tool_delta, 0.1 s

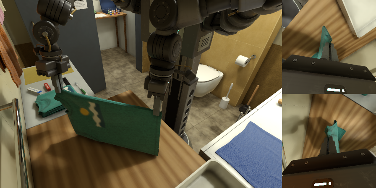R -316 367 499, -5 98 -17, 30 17 94, 4. L 54 367 380, -5 98 -17, -29 -18 -94, 4. Base. Camera 1513, 0 62 79, 100 0 0

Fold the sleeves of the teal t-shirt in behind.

R500484510509500500502 L501516510492500500502 B500500500
